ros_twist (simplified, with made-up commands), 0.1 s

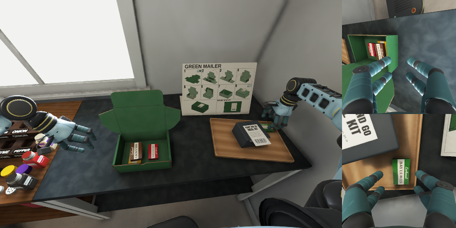R 424 -639 78, 0 0 -100, 94 -35 0, 63, tips 18 -39 131, 19 40 131, -19 41 132, -19 -40 131. L 465 222 161, -7 -42 -90, 16 89 -43, 30, tips 18 23 131, 19 -23 131, -19 -23 131, -19 23 131. Base. Head -15 47. Camera 130 -22 612, 66 -18 -73, -26 -97 0

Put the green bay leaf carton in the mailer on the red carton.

right_twist: {linear: {x: 0.006, y: 0.001, z: -0.057}, angular: {x: 0.00, y: 0.00, z: 0.00}}
right_gripper: {position: 0.054}
right_thumb: {thumb_x: 0.000, thumb_y: 0.016, thumb_z: 0.000}
right_index: {index_x: 0.000, index_y: 0.000, index_z: 0.000}
right_middle: {middle_x: 0.000, middle_y: -0.009, middle_z: 0.000}
right_ring: {ring_x: 0.000, ring_y: 0.015, ring_z: 0.000}
left_twist: {linear: {x: 0.000, y: 0.000, z: 0.000}, angular: {x: 0.00, y: 0.00, z: 0.00}}
left_gripper: {position: 0.031}
left_thumb: {thumb_x: 0.000, thumb_y: 0.000, thumb_z: 0.000}
left_index: {index_x: 0.000, index_y: 0.000, index_z: 0.000}
left_middle: {middle_x: 0.000, middle_y: 0.000, middle_z: 0.000}
left_ring: {ring_x: 0.000, ring_y: 0.000, ring_z: 0.000}
cmd_vel: {linear: {x: 0.000, y: 0.000}, angular: {z: 0.00}}
head: {pan: 0.00, tilt: 0.00}
